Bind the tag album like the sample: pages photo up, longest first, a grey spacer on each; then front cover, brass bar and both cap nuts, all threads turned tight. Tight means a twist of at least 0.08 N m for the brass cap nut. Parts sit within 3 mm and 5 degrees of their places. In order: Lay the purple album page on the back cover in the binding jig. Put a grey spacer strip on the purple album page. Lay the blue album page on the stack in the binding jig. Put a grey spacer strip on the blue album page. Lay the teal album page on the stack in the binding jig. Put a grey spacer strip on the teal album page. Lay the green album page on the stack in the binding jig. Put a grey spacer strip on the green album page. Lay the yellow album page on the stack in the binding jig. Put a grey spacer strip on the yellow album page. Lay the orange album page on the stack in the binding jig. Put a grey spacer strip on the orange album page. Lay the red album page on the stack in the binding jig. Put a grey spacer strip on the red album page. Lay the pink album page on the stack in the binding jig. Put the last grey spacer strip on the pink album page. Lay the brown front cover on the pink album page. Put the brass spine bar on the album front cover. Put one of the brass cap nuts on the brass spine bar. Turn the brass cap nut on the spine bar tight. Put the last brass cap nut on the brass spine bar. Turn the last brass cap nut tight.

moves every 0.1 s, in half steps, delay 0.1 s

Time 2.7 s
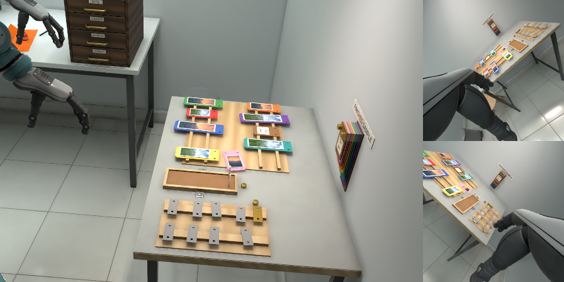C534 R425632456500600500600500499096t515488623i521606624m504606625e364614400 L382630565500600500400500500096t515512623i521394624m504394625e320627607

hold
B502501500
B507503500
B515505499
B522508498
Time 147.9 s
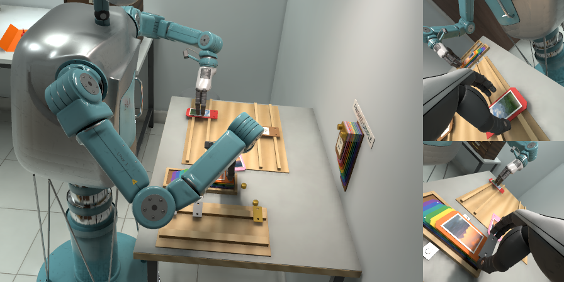C534 R527686496500600500503500600055t516511625i521581625m504581625e479667433 L506690588500600500505500600064t515493624i521413625m504413625e455645656

R500502500
R500506500
R500510500
R500512500
R500514500
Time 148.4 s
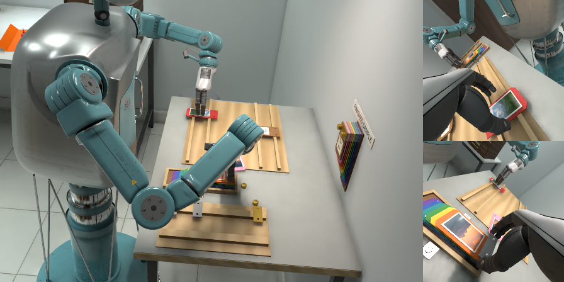C534 R527687496500600500503500600055t516511625i521581625m504581625e479668433 L506690588500600500505500600064t515493624i521413625m504413625e455645656

R500514500t499504499m500498500
R500514500
R501512498t499503500m500499500
Rt500501500i500499500m500499500
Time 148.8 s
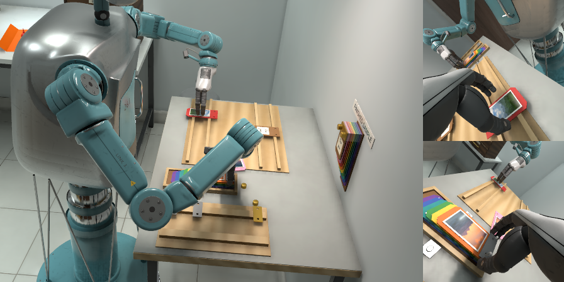C534 R527690496500600500503500600055t515511624i521581625m504581625e478669433 L506690588500600500505500600064t515493624i521413625m504413625e455645656

R500502500t501499501i500501500m500501500
Rt501499500i500502500
Rt501498500i500503500m500502500
Rt500497500i500503500m500503500
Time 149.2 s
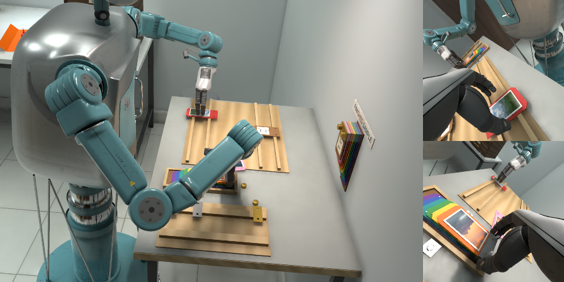C534 R527691495500600500503500600058t516510625i521583625m504582625e478669433 L506690588500600500505500600064t515493624i521413625m504413625e455645656

Ri500504500m500505500
hold
R500496500
R500482500
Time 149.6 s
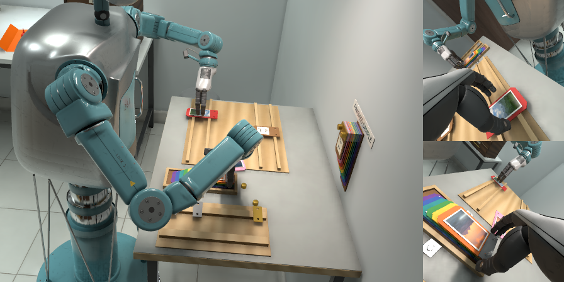C534 R527691496500600500503500600065t515507625i521587625m504587625e478669433 L506690588500600500505500600064t515493624i521413625m504413625e455645656

R499464497
R493450489
R485446475
R469466447
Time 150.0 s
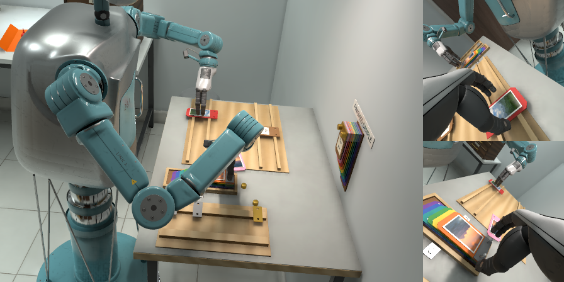C534 R526683494500600500503500600065t515507625i521587625m504587625e479667432 L506690588500600500505500600064t515493624i521413625m504413625e455645656

R452490423
R445508412502500501500
R447516413
R449524417e418494443
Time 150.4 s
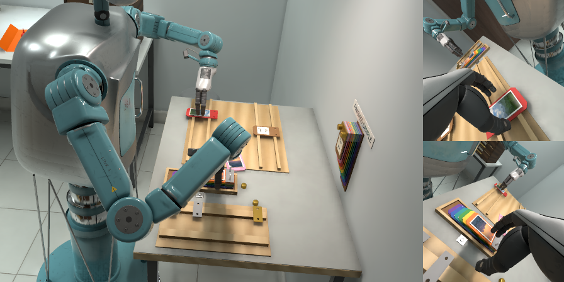C534 R516681478500600500504500600065t515507625i521587625m504587625e469665420 L506690588500600500505500600064t515493624i521413625m504413625e455645656

R452526423e418490450
R458526436e428486460
R469522450e444486472
R482522471
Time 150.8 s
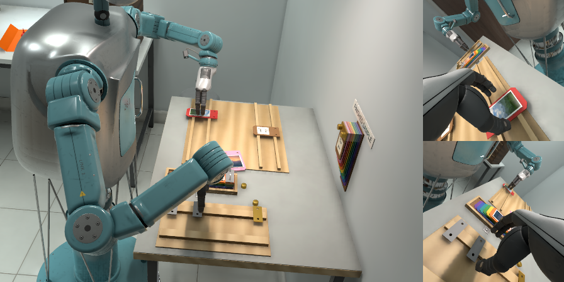C534 R507686462500600501503499600065t515507625i521587625m504587625e452663408 L506690588500600500505500600064t515493624i521413625m504413625e455645657

R493520489
R498512496
hold
hold
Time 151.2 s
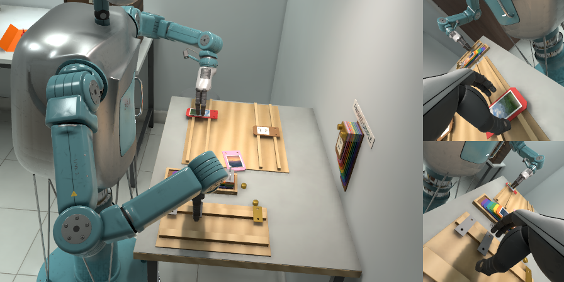C534 R505689460500600500503500600065t515507625i521587625m504587625e447662407 L506690588500600500505500600064t515493624i521413625m504413625e455645656

hold
L502516501
L503532499
L503532499
L500520500
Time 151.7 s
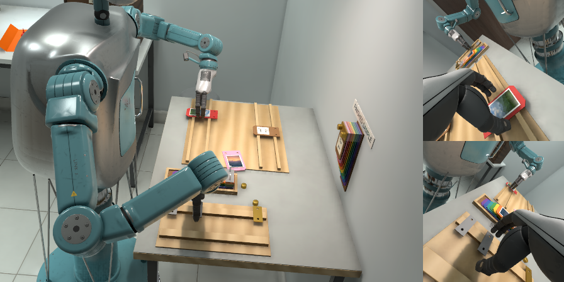C534 R505689460500600500503500600065t515507625i521587625m504587625e447662407 L506693588500600500505500600064t515493624i521413625m504413625e455647656

L500510500
L500504500
hold
Lt500496500i500504500m500503500
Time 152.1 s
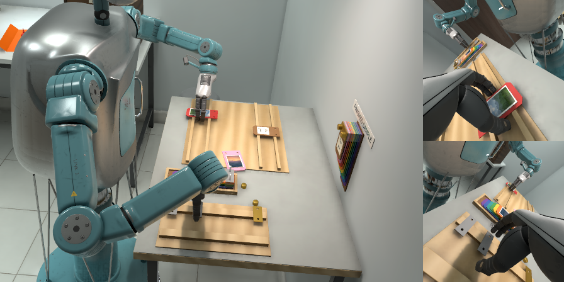C534 R505689460500600500503500600065t515507625i521587625m504587625e447662407 L506696588500600500505500600064t515493624i521413625m504413625e455648655

Lt500494500i500506500m500505500
Lm500505500
Lt500496500i500504500m500505500
Li500502500m500500499
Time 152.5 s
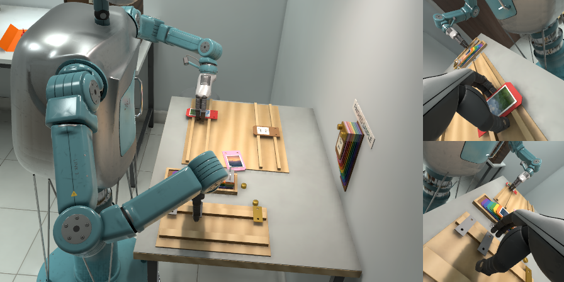C534 R505689460500600500503500600065t515507625i521587625m504587625e447662407 L506696588500600500505500600056t515489624i521418625m504418626e454648655

Li500502500m500499500
L500498500t500495500i500503500m500500499
L500488500m500501500
L500476496t501496500
L502468480
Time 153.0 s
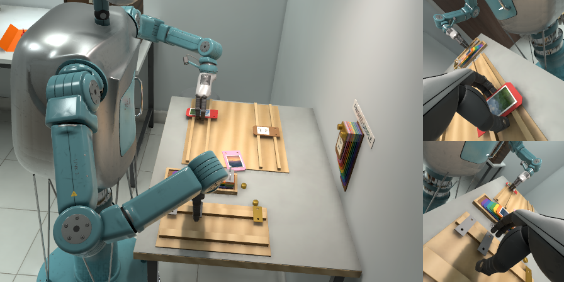C534 R505689460500600500503500600065t515507625i521587625m504587625e447662407 L506695588500600500505500600055t515488624i521418625m504417625e455647656

L504466458
L507474428
L511484407
L510488395
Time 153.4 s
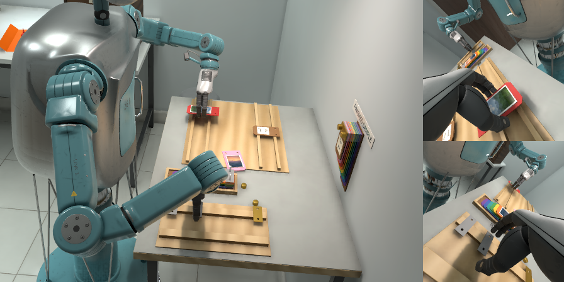C534 R505689460500600500503500600065t515507625i521587625m504587625e447662407 L507689580500600500505500600055t515488624i521418625m504417625e461652652

L510488392
L511488393
L511488393
L511488393
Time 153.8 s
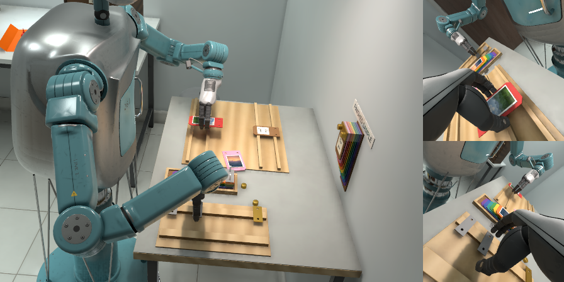C534 R505689460500600500503500600065t515507625i521587625m504587625e447662407 L509686557500600500505500600055t515488624i521418625m504417625e477664635

L511490393
L510490392
L510488392e547510400
L511488393e541504399
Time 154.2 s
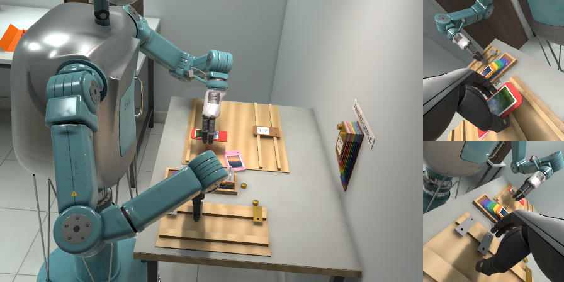C534 R505689460500600500503500600065t515507625i521587625m504587625e447662407 L512684533499600500505500600055t515488624i521418625m504417625e490668615

L511490393
L511494398
L509498406
L507500421
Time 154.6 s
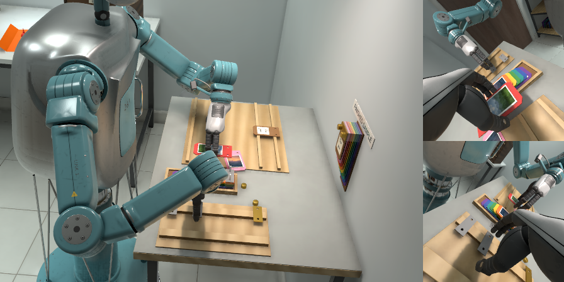C534 R505689460500600500503500600065t515507625i521587625m504587625e447662406 L514682510499600500505500600055t515488624i521418625m504417625e498667594

L506502439
L503508463498502499500
L503512483
L501508494
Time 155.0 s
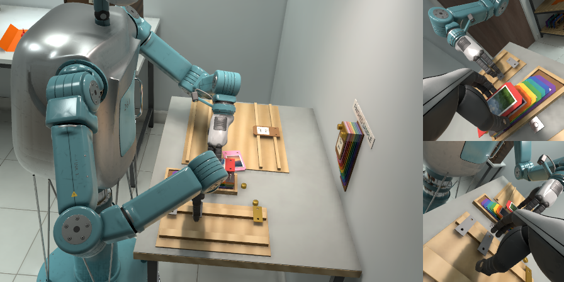C534 R505689460500600500503500600065t515507625i521587625m504587625e447662406 L515683497500600500506500600055t515488624i521418625m504417625e500665582

hold
hold
hold
L501506503t499496500
L501510503
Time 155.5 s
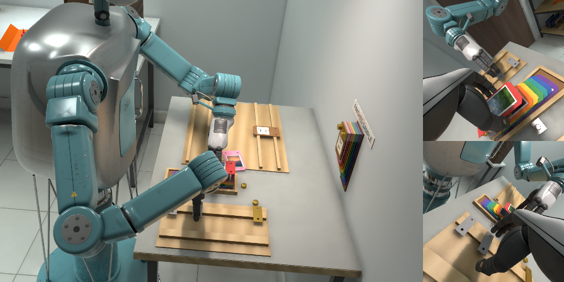C534 R505689460500600500503500600065t515507625i521587625m504587625e447662406 L515684496500600500506500600055t515488624i521418625m504417625e500665582

L501510503
L501508503
L500506500
L500504500
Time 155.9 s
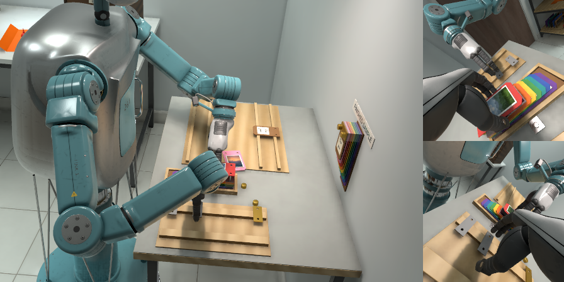C534 R505689460500600500503500600065t515507625i521587625m504587625e447662406 L515686496500600500506500600055t514488624i521418625m504417625e499666582

L500502500
hold
hold
L500496500
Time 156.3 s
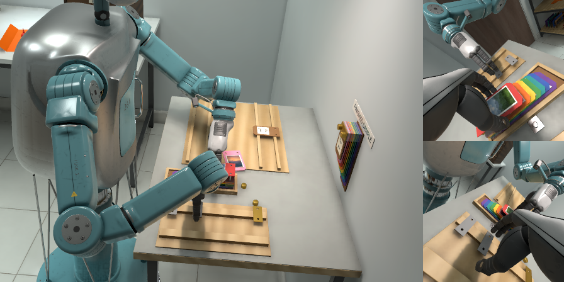C534 R505689460500600500503500600065t515507625i521587625m504587625e447662406 L515686496500600500506500600055t514488624i521418625m504417625e499666583

L500494500
L499496497500496500500
L499500497500494500500t501496500
L498502499
